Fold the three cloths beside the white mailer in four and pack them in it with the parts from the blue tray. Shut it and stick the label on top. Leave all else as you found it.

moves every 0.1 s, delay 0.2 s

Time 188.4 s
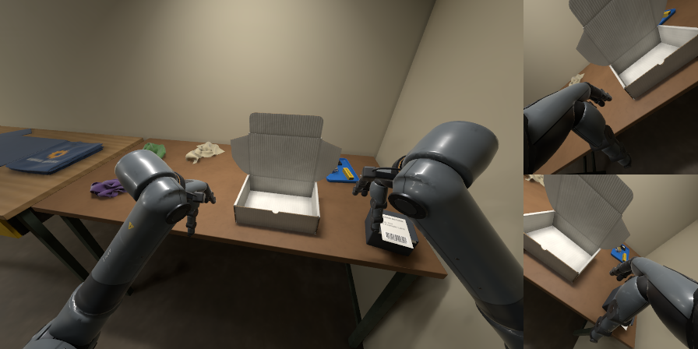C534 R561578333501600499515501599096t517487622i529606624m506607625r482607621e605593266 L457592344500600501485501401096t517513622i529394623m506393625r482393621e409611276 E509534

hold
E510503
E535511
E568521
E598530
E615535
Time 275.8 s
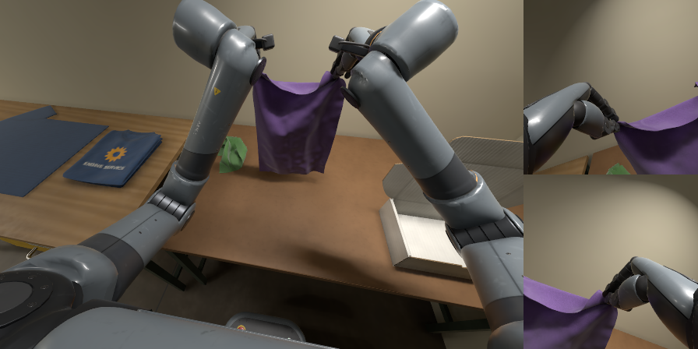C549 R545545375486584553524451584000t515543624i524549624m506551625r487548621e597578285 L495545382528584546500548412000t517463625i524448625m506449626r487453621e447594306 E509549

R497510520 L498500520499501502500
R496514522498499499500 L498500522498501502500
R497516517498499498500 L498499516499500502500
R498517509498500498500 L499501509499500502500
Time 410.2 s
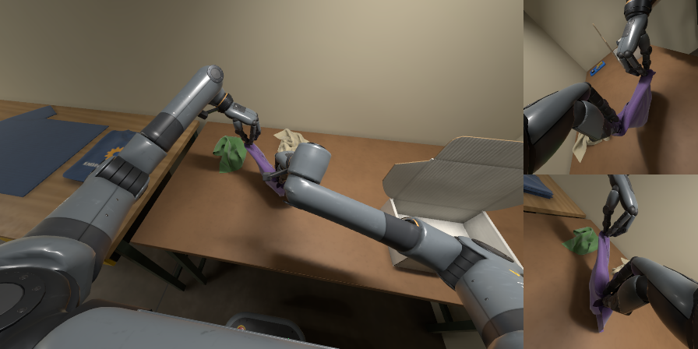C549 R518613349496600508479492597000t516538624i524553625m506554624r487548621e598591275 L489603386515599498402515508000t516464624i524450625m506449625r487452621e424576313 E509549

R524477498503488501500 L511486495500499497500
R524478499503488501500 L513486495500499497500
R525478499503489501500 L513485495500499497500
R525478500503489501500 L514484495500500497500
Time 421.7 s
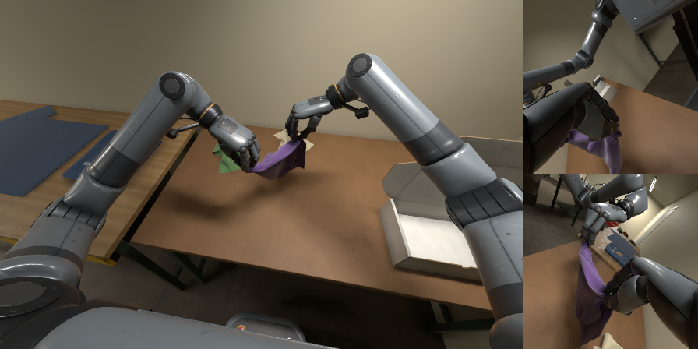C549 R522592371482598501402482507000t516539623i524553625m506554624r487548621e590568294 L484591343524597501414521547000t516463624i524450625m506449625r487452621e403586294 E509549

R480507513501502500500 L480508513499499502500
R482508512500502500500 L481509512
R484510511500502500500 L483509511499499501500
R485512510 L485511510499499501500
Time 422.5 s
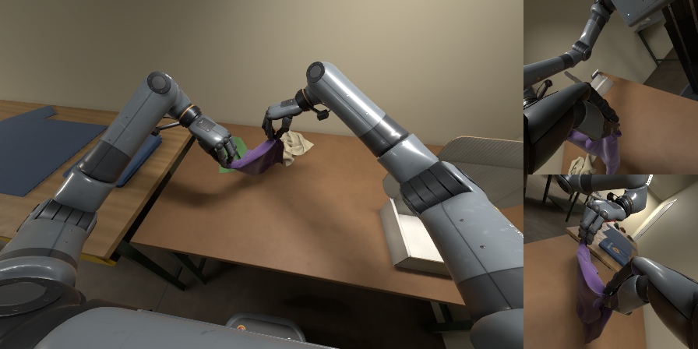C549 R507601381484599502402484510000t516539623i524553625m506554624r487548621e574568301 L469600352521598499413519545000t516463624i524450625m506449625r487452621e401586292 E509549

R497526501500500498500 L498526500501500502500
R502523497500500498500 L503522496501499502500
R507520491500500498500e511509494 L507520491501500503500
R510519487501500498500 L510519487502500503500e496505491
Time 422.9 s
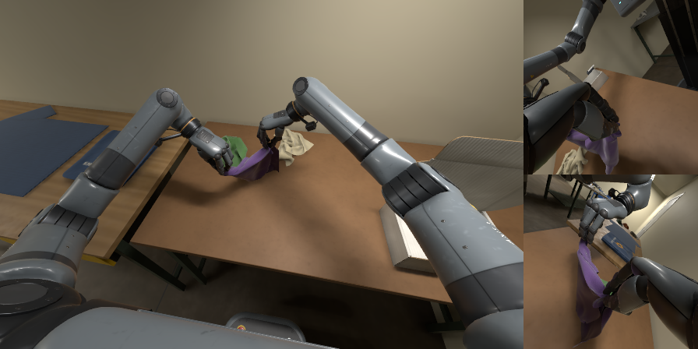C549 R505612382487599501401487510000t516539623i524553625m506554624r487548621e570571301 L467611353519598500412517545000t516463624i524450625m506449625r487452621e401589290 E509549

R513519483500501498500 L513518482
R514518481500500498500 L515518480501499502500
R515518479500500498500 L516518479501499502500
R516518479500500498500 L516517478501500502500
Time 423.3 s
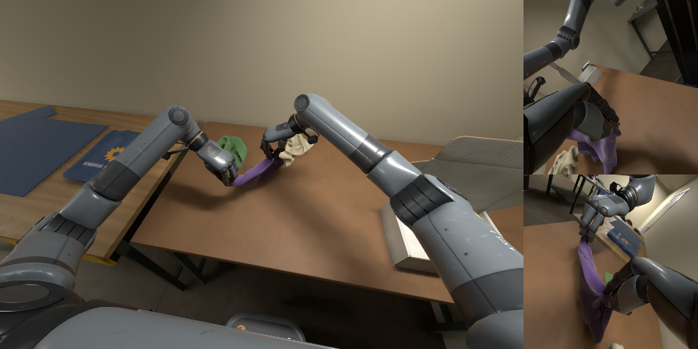C549 R509621376490599502401490511000t516539623i524553625m506554624r487548621e579576296 L471620348515599502411513545000t516463624i524450625m506449625r487452621e399592286 E509549

R516518479499500498500 L516518478501500502500
R514518480 L515517479501500502500
R513518481499500498500 L514517481501500502500
R513518482 L513517481501500502500
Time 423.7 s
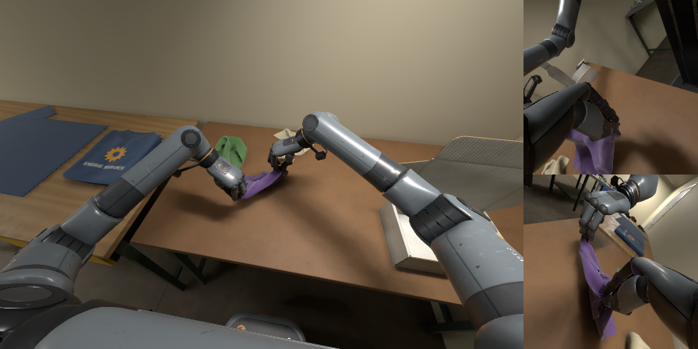C549 R516629367493600502401493510000t516539623i524553625m506554624r487548621e588582289 L478628339512599504411509544000t516463624i524450625m506449624r487452621e399595281 E509549

R512517483500500498500 L513517482501500502500
R512517482500500498500 L513517481501500502500
R512517482500500498500 L513516481502500502500
R513517482499500498500 L513516481502499502500
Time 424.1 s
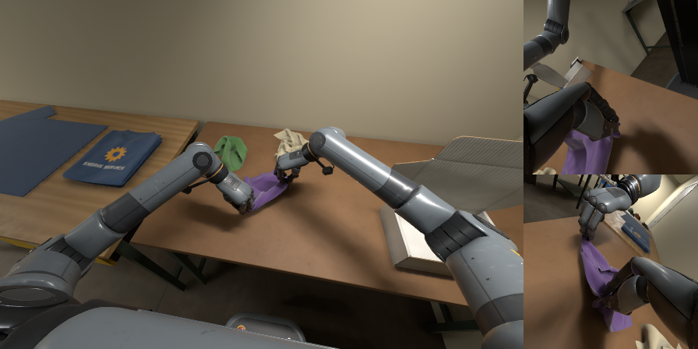C549 R522637358496600501401496511000t516539623i524553625m506554624r487548621e594585283 L484636330508600505411505545000t516463624i524450625m506449624r487452621e400599277 E509549

R512516481499499498500 L513516481501500502500
R512516482500499498500 L513516481501500502500
R510513485500500498500 L510512484501500502500
R508509489 L507508489
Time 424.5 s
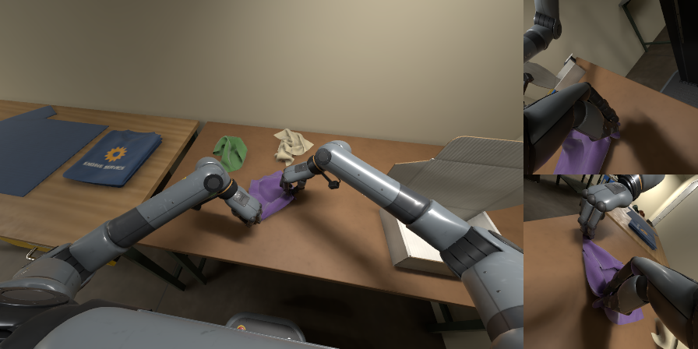C549 R528644350499600501401499510000t516539623i524553625m506554624r487548621e599588276 L490643322505600507410501544000t516463624i524450625m506449624r487452621e401602274 E509549

R504504494 L504504494
R501502498 L501502498
Re501496502
hold
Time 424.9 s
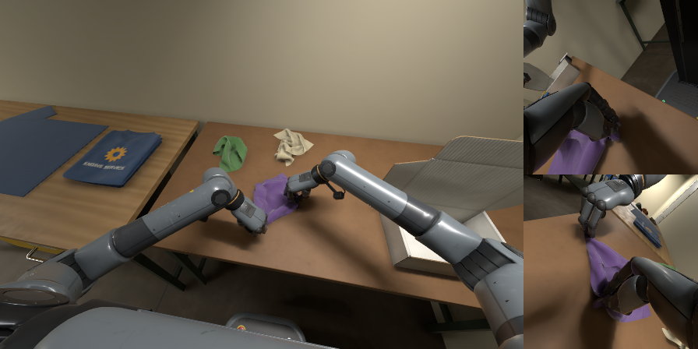C549 R530647347500600501401500510000t516539623i524553625m506554624r487548621e601588274 L492646319504600508410500544000t516463624i524450625m506449624r487452621e401603273 E509549

hold
hold
hold
Rt502515495i499491496m500497499r500501500 Lt503482494i499511496m500504498r500499500
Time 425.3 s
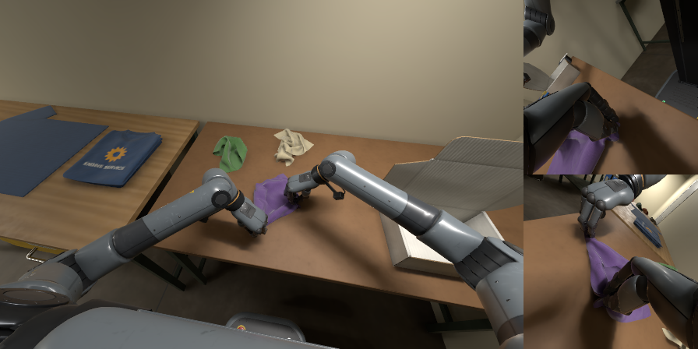C549 R530647347500600501401500510000t516539623i524553625m506554624r487548621e601588274 L492646319504600508410500544000t516463624i524450625m506449624r487452621e401603273 E509549

Rt501503498i500501499m500506500r499511501 L499500500500499500500t502494497i500499500m500494500r499490501
R501499500t501485500i501515501m500518501r498521501 L499499499t501513500i501484501m500479501r498478502
R502499500500500499500t500474500i502525500m500522500r497531501 L499499498500498500500t501523500i503472500m500474501r497472500
R502499499t500476501i502521500m500516500r498521499 Lt500524501i502474499m500482500r498479499
R501499499i501513499m500511500 L499500499500499500500t500514500m500489499r499490498
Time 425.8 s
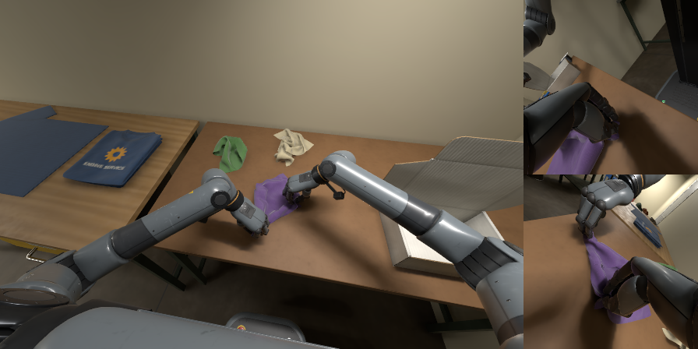C549 R530647348500600501401500510025t517527623i525567626m506569625r486569623e602587274 L491646318504600508409500543023t517473624i525435626m506431625r486432623e401603272 E509549

R502499500499500500500r500503499 L499499499500499500500r500495499
Rm500503500 L499499499500498500500i500499500
R502499500
L499499499500498500500
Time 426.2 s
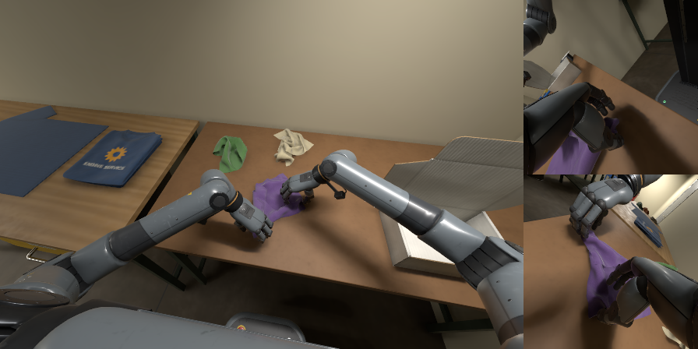C549 R531647347500600500401500510050t517513624i527580625m506580625r485580621e602587274 L491646318504600508409500541050t517487624i527420625m506420624r484420621e400603271 E509549

hold
R501500500 L499500499
R501500500
hold
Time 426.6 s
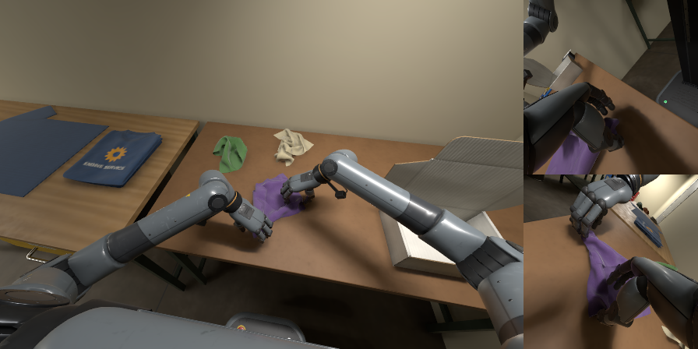C549 R531646347500600500401500510050t517513624i527580625m506580625r484580621e602587274 L491645318503600508408500539050t517487624i527420625m506420624r484420621e400603270 E509549

hold
R503492499500501500500 L499493499500498500500
R507484498500503500500 L498485498499495501500
R511475496500505500500 L497477496499493501500
R512471495500507501500 L496473496498491501500
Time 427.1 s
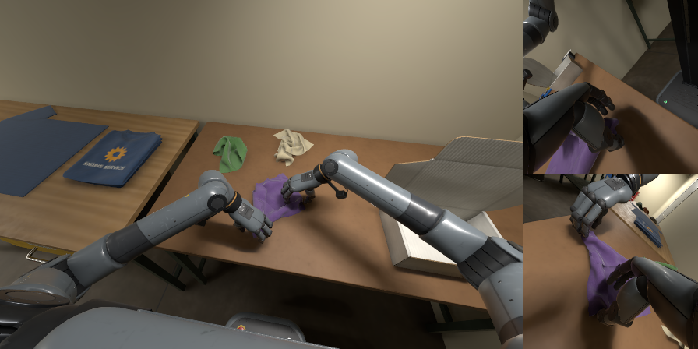C549 R533643347500600500401501512050t517513624i527580625m506580625r484580621e604586273 L490642317503600508407500536050t517487624i527420625m506420624r484420621e399602270 E509549

R512473497500508501500 L495474498498489500500
R511478498500508501500 L494480499498488500500
R509483499500510501500 L493485501499487500500
R508487500501512501500 L493488503499486499500
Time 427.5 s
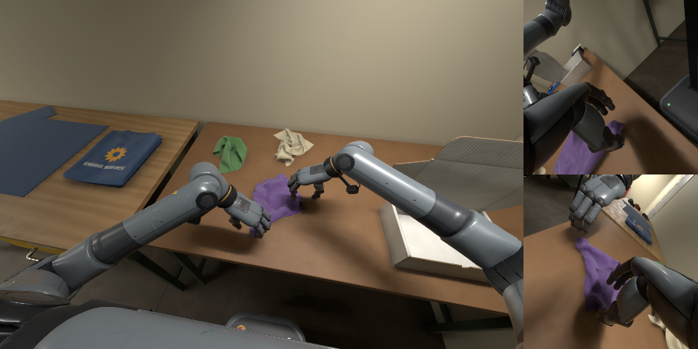C549 R537633346500600500402500522050t517513624i527580625m506580625r484580621e610582268 L488633316502600506403500523050t517487624i527420625m506420624r484420621e396600268 E509549

R508489500501513501500 L493489504500484499500e496502485
R508490500501513501500 L492489505500484499500
R508490501501513501500 L492490506499484498500
R508491502501513501500 L491491508499484498500
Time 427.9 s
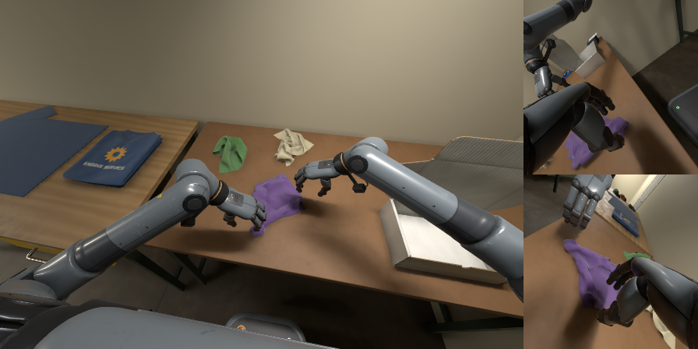C549 R541627346498600502409498541050t517513624i527580625m506580625r484580621e614580263 L485627318502600505400502498050t517487624i527420625m506420624r484420621e394600262 E509549

R508492502500513501500 L491492510500484499500
R508492503500513501500 L491493511500485499500e506510487
R507492504501513501500 L490493512500485499500e515519485
R506494504501513501500 L489493513500484499500e518520486
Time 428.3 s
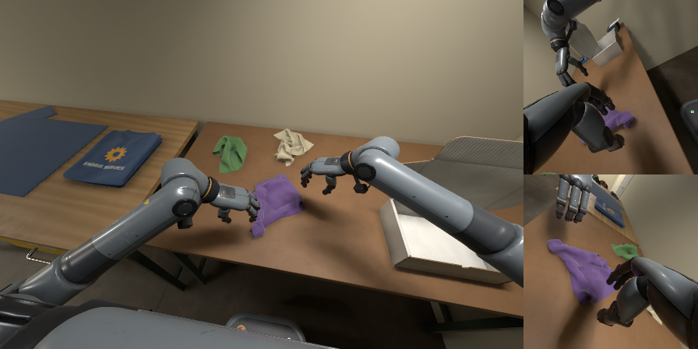C549 R544623347498600503418497557050t517513624i527580625m506580625r484580621e616579259 L482623321503600505403504477050t517487624i527420625m506420624r484420621e394602257 E509549

R506495505501513501500 L489494515500484499500e513513490
R506495506501514501500 L489495517500484499500
R505496507501514501500 L488497518499484499500
R504496507501513501500 L487497519500484499500
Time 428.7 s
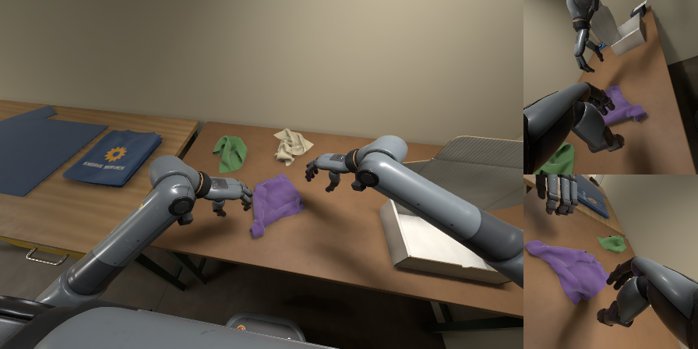C549 R547621349497600505431494572050t517513624i527580625m506580625r484580621e617580257 L477621327504600505411506455050t517487624i527420625m506420624r484420621e399608252 E509549

R503497508501513501500 L487497521500484499500
R503499508501513501500 L488498521500485499500
R502500507501510501500 L490499518500487499500
R501500505501507501500 L492499513500491499500
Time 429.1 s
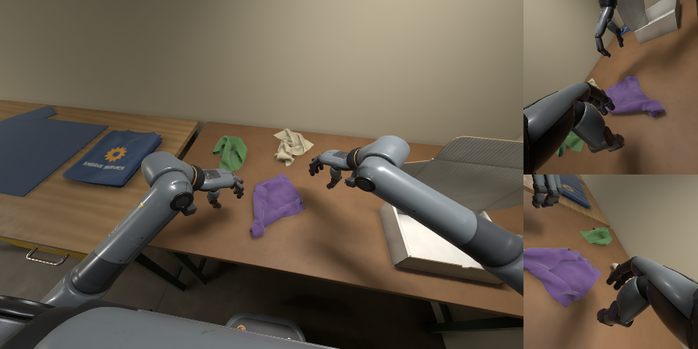C549 R549619353496600507449492586050t517513624i527580625m506580625r484580621e616582257 L471619337505600506426508433050t517487624i527420625m506420624r484420621e401609253 E509549

L496500507500495500500
L499500502
R500499500
hold
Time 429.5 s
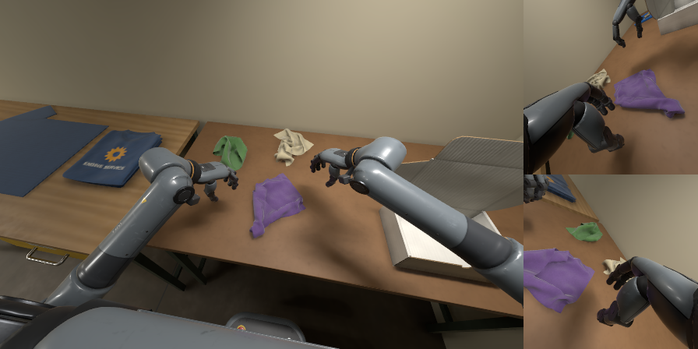C549 R549619354496600508454491589050t517513624i527580625m506580625r484580621e615584256 L469619340506600506432508427050t517487624i527420625m506420624r484420621e402610254 E509549

hold
Lt500502501i500496501m500505498r500501500
Lt500510501i501488501m500517489r501513496
Lt500519500i502482501m500530472r502530480
Lt501521498i502483499m500529460r502537457
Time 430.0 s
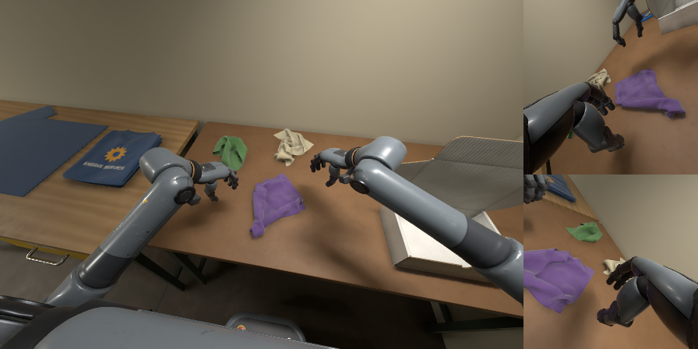C549 R549619354496600508454491588050t517513624i527580625m506580625r484580621e615584257 L469619340505600506432508427052t517488624i527417625m506423623r485421621e402610253 E509549

Lt500516497i501487497m500515467r501524454
Lt500508498m500506481r500509473
Lm500501492r500501491
Li500497499m500501496r500500495
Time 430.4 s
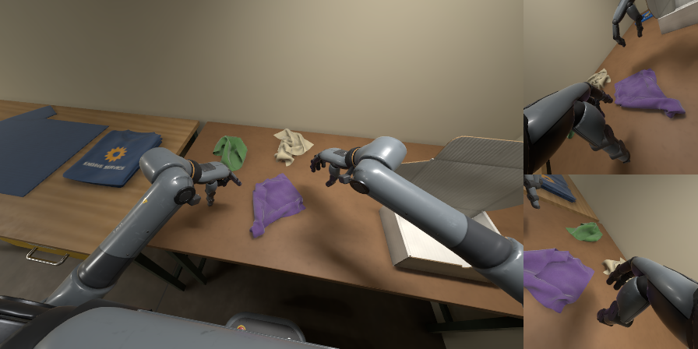C549 R549619354496600508454491588050t517513624i527580625m506580625r484580621e615584257 L469619340505600506432508427069t517512622i529398625m506455579r487460572e402610253 E509549

R500500499500501500500t500498500i500503500m500503500r500503500 L501500501t500498501i500502501r500499496
R503499498500502501500t500492500i501508500m500508500r499509500 L506500505500499500500t500492502i499508501
R506498497500503502500t500487500i501513500m500513500r499513500 L512500509500498500500t500489502i499512501
R509496494500504503500t500484500i501516500m500516500r499515499 L519502515500496500500t500487501i499511500
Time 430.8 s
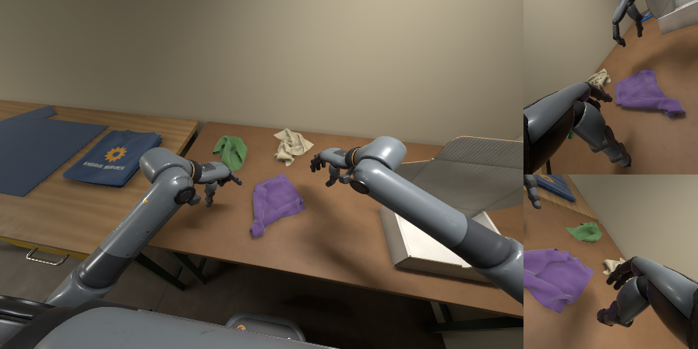C549 R549619354496600508455491589053t517512624i527582625m506582625r484582621e615584256 L469619341505600506432508427068t517512622i529398625m506456575r487460567e403610255 E509549

R512495492500505503500t500488500i501510500m500512500r499512500 L523503520499495501500i499509499
R513495491499506504500i501506500 L526504521499494501500i499509500
R512495491499506504500e508493485 L526504521500494500500t500495499i499510500
R511496491500506504500 L525505520500494500500t500491500i499511500
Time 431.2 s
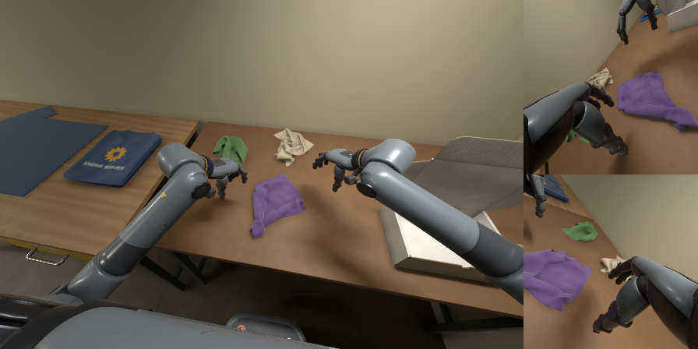C549 R553617351492599508461489592087t516495624i528598625m506599625r483599621e618583250 L477620348504600505437507423046t517497624i527413625m506456575r487460567e409611265 E509549

R511496490500506504500 L525506520499494501500t500490500i499511500
R511496490499506504500 L524507519499494501500t500491500i499513500
R511497490499506504500 L524508519500494500500t500492500i499506500
R510498490500506504500 L524508519500494500500t500492500i500506500
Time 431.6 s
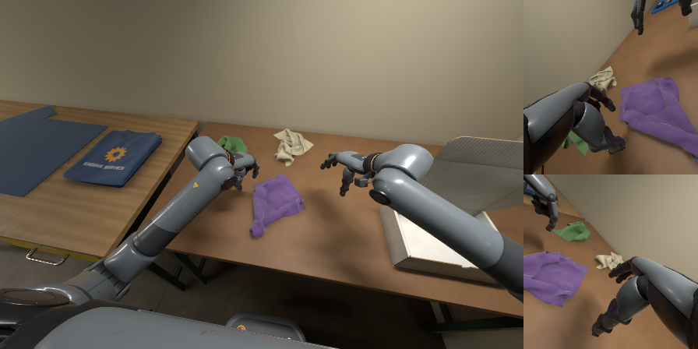C549 R558615347487599509471488595089t516494624i528600625m506600625r483600621e621581244 L488623357503600504444505417030t517488624i526427625m506456575r487460567e419612275 E509549

R509499490500506504500 L524508518500494500500t500491500
R509499489499507507500 L523509517500494501500t500500499i500504499
R509500489498507509500 L523510517500494501500t500495499i499507498m500500499r500500499
R510501489498507511500 L523511517500493500500t500497500i500500499m500501500r500500499
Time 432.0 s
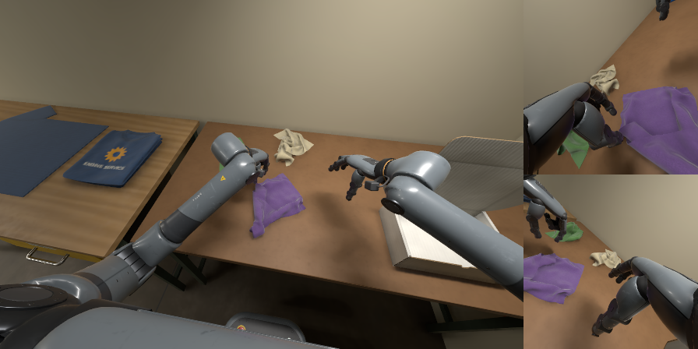C549 R562615343481598510481487597090t516494624i528600625m506600625r483600621e622580236 L499626365502600503452504412017t517478624i525434625m506456575r487460567e429612283 E509549

R510501489498507513500 L523512517499493500500t500495500i500498500r500501500
R509500488497507514500 L522514516499493500500t500499500m500500501r500500501
R509500487497508514500 L521515516500493500500t500496499i499504499m500500499r500500499
R508501487497508514500 L521517515500493500500t500491498i499510498m500500497r500500497
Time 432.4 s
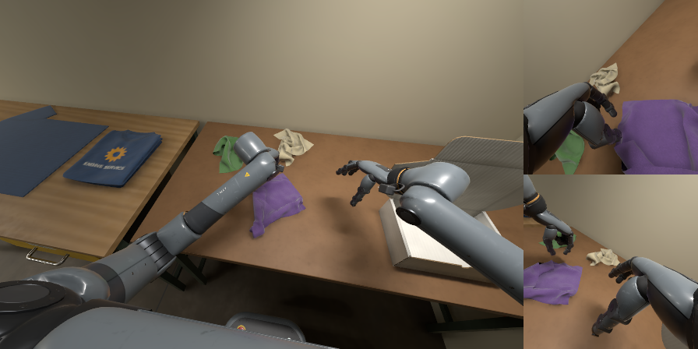C549 R566615338465593510494487599090t516494624i528600625m506600625r483600621e623579226 L508631373501600501461502408012t517475624i525436624m506457575r487460567e439610288 E509549

R507502487497507514500 L521517514500493501500t501489498i499511497r500500497e515490515
R506501489498506511500 L516515511500494500500t500501501i501495502m500500501r500500501e509489515
R504501492499504508500 L510511509500495500500e505491511
R501500496499502504500 L505506504i501491502
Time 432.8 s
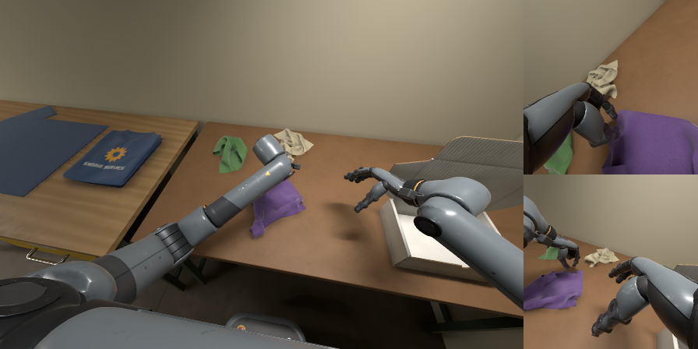C549 R568614333448584511507492599090t516494624i528600625m506600625r483600621e621579217 L517638379500600501471501404000t517466622i524445622m506457572r487460564e446606294 E509549

R500500499 Lr500500501
L500500500
hold
L500501500500499500500
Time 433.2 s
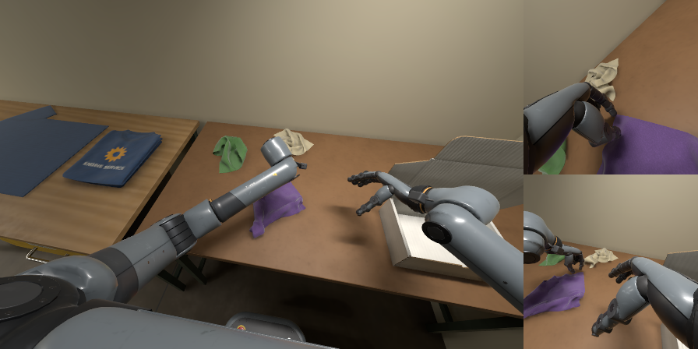C549 R569614331444582512511493599090t516494624i528600625m506600625r483600621e621579215 L519641381500600500474500403010t517472624i525435625m506457575r487460567e447605295 E509549

L500507502500494500500
L499514505500489500500e505497503
L499516506500486500500e504494507
L498516507500487500500e504493507
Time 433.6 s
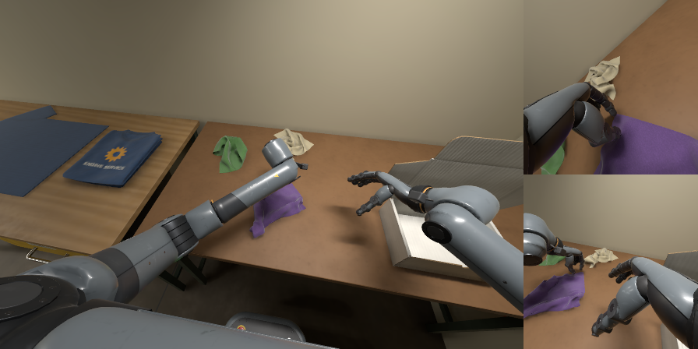C549 R569614331444582511511493599090t516494624i528600625m506600625r483600621e621579215 L519644382500600500482500402010t517472624i525435625m506457575r487460567e449605296 E509549

L498510504500492500500e503496504
hold
hold
hold
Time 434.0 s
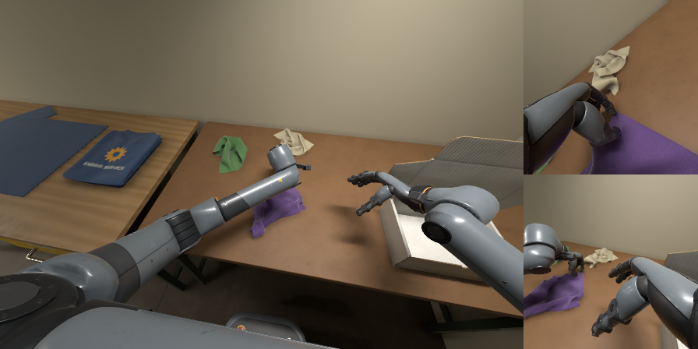C549 R569615331444582511511493599090t516494624i528600625m506600625r483600621e621579215 L519648383500600500495500400010t517472624i525435625m506457575r487460567e450603298 E509549

L500500500
hold
L500501500
L500503500
L500504500
L500504500e498498502
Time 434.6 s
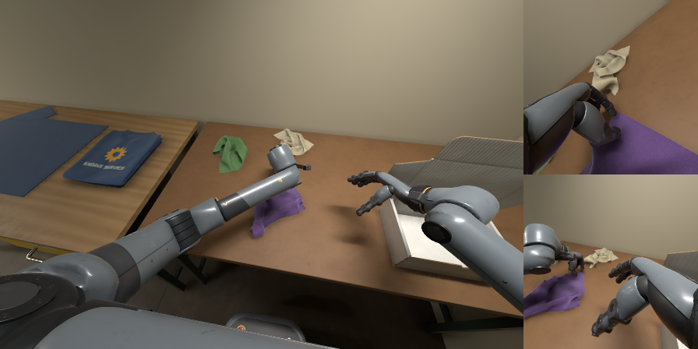C549 R569615331444582511511493599090t516494624i528600625m506600625r483600621e621579215 L519649384500600500495500400010t517472624i525435625m506457575r487460567e450603298 E509549

L500504499e496497504
L500504500e496496505
L500504500e498497503
L500506500e499499501
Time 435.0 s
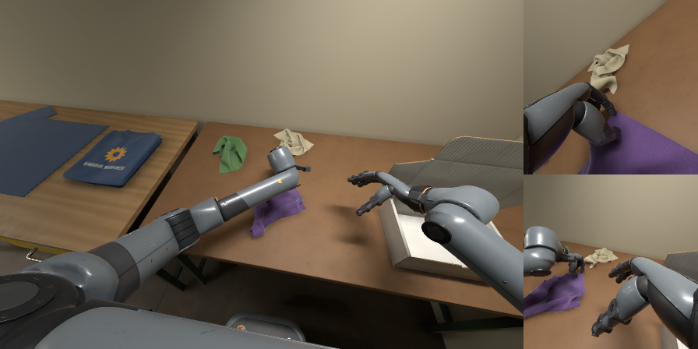C549 R569615331444582511511493599090t516494624i528600625m506600625r483600621e621579215 L519650383500600500495500400010t517472624i525435625m506457575r487460567e449602299 E509549

L500500500
hold
hold
hold
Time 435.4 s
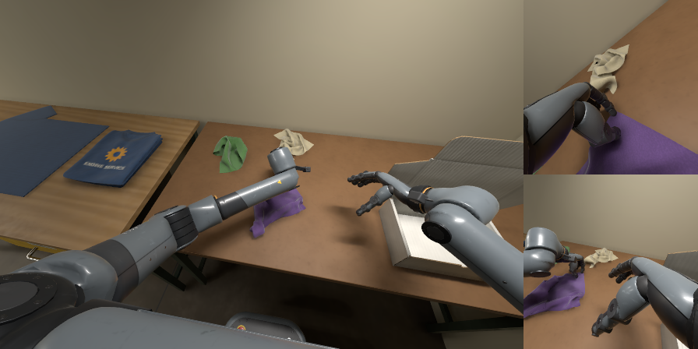C549 R569614331444582512511493599090t516494624i528600625m506600625r483600621e621579215 L519650384500600500495500400010t517472624i525435625m506457575r487460567e448602300 E509549

hold
hold
Lt500496500i500502500
L499501500t500494500i500504500
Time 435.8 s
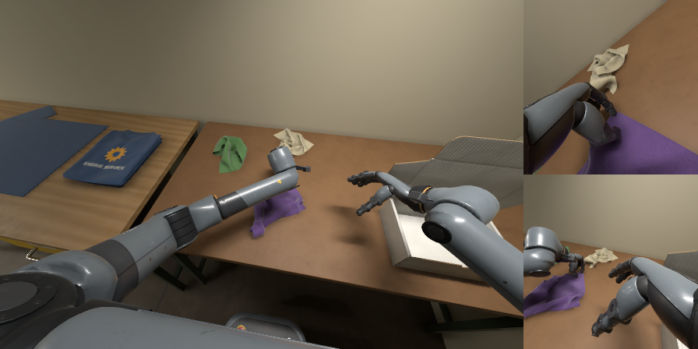C549 R569614331444582511511493599090t516494624i528600625m506600625r483600621e621579215 L519650384500600500495500400010t517472624i525435625m506457575r487460567e448602300 E509549

L499502499
Lt500495500i500504500
L500503500t500495500i500504500
Lt500495500i500504500
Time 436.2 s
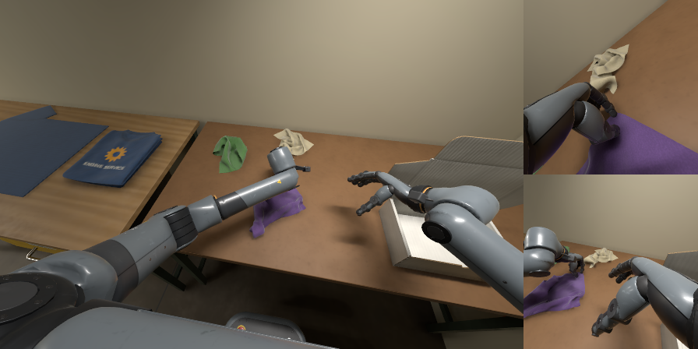C549 R569614331444582511511493599090t516494624i528600625m506600625r483600621e621579215 L519650384500600501495501400003t517467624i525438625m506457575r487460567e448602299 E509549

Lt500495500i500505500
Lt500495500i499505500
Lt500494500i499505500
Lt500494500i499505500
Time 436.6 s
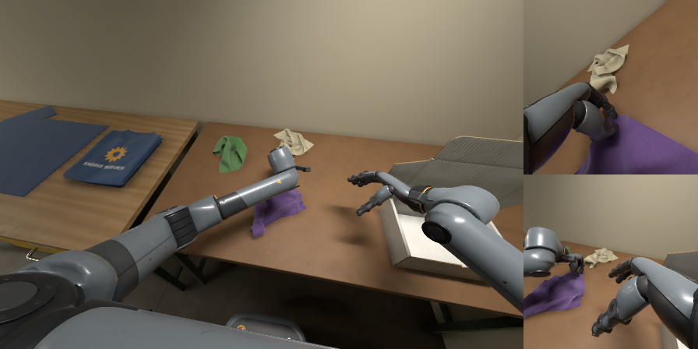C549 R569614331444582511511493599090t516494624i528600625m506600625r483600621e621579215 L519650384500600501495501400000t517462624i524443625m506457575r487460567e448602300 E509549

Lt500493499i499506499
Li499506498
Lt501497499i500502499
Lt501491497i499508497m500500499r500500499
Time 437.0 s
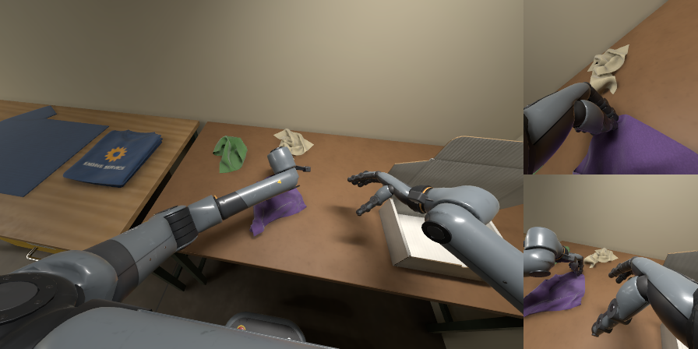C549 R569614331444582511511493599090t516494624i528600625m506600625r483600621e621579215 L519650384501600501495501400000t516457624i524448625m506457575r487460567e448602300 E509549

Lt503484494i499515494m500500497r500500497
Lt503480492i498520491
Lm500500497r500500497
Lm500500497r500500497
L499503500i499516492m500500497r500500497
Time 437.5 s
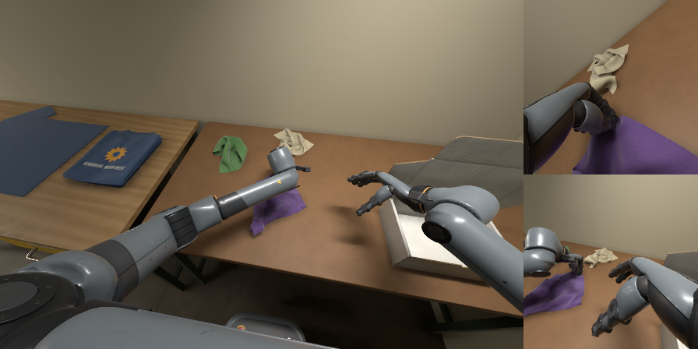C549 R569614331444582511511493599090t516494624i528600625m506600625r483600621e621579215 L519650384500600500495500400000t513454623i524451624m506456572r487460564e448602299 E509549

Lm500500497r500500497
Lm500500497r500500497
Lm500500497
L499503500m500500497r500499498
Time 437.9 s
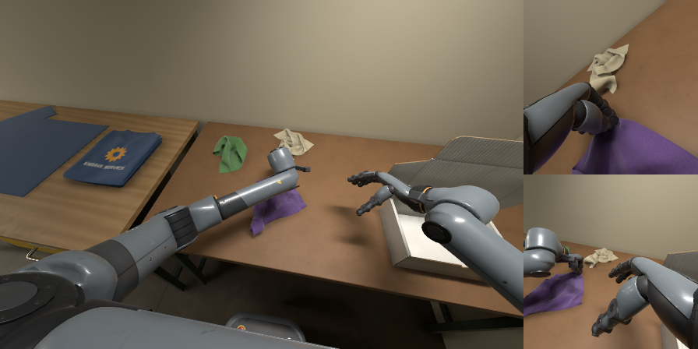C549 R569614331444582511511493599090t516494624i528600625m506600625r483600621e621579215 L519650384500600500495500400000t512453623i523453623m506456569r487460560e448602299 E509549

Lm500500497
Lm500500497r500499499
Lm500500497r500499499
L500504500r500499499
Lm500500498r500499499
L499503500
Lm500501498
hold
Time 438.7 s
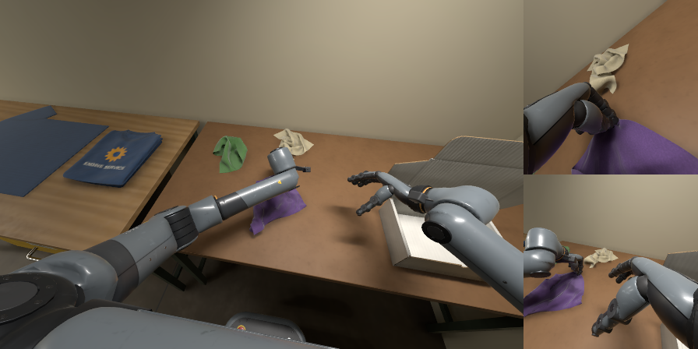C549 R569614331444582511511493599090t516494624i528600625m506600625r483600621e621579215 L519650384500600500495500400000t512453622i523454623m506454565r486457556e448602299 E509549

hold
L498499499
L497493497501501500500
L497485496
L496479494502502500500
L496478493502503500500
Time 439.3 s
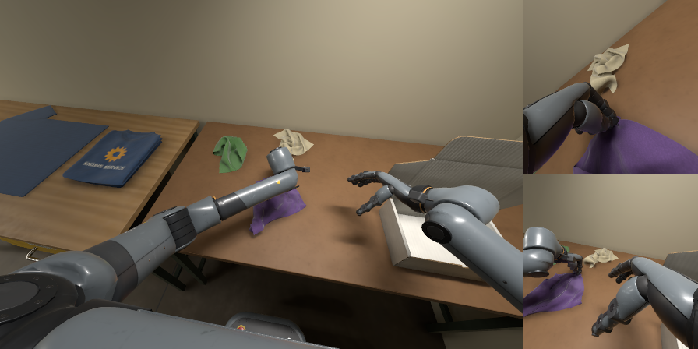C549 R569615331444582511511494599090t516494624i528600625m506600625r483600621e621579215 L518648382500600501494501400000t512452622i523454623m506454565r486457556e446602299 E509549

L495479494502502500500
L496478494502502500500
L495478494502502500500t505499500i500501500m500501499
L495478494502502500500m500501502r500501503
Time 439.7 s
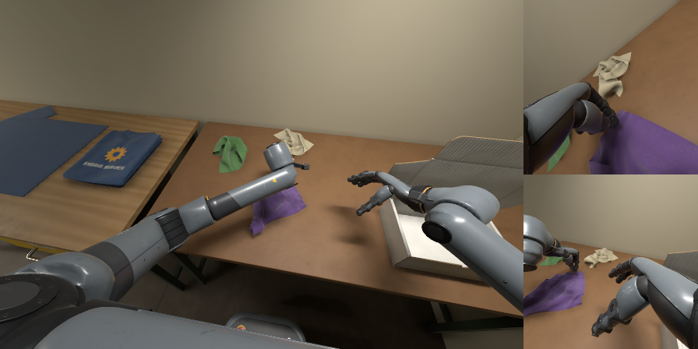C549 R569614331444582511511493599090t516494624i528600625m506600625r483600621e621579215 L516639380501600504491505401000t512452622i523454623m506454565r486457556e441603298 E509549

L496479494502502500500t505501500i500499500m500502504r500501504
L497483495501502500500t504503501i500497501m500501506r500501506e492496502
L498488496501502500500m500501506r500501505
L498494498t504500500i500499500m500500504r500501504
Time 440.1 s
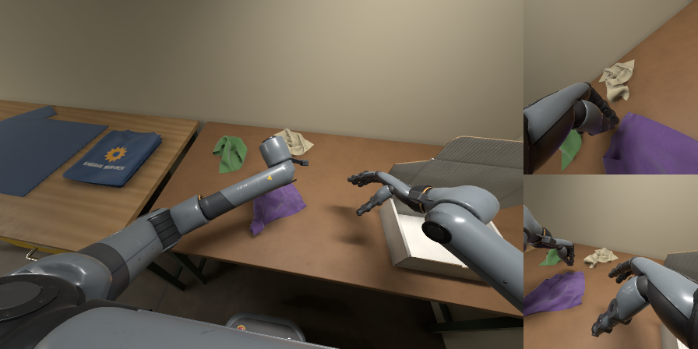C549 R569614331444582511511493599090t516494624i528600625m506600625r483600621e621579215 L515630377501600508488508401000t512455623i524452624m506456567r487459560e438602298 E509549

Lt503501500i500499500
Lm500500502r500500502
Lt503499499i500501500m500500501r500500501
Lm500500499r500500499
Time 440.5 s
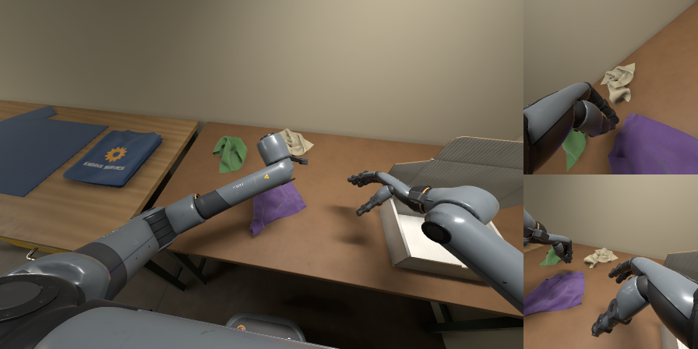C549 R569615331444582511511493599090t516494624i528600625m506600625r483600621e621579215 L514628377501600508486508401000t512456623i524452624m506456573r487460565e436602298 E509549

Lt501505501i501491503m500500503r500500499
Lt498521504i502477505m500499519r500502512
Lt500536504i504456503m500473545r500490540
Lt502541500i505451496m500448546r497455555
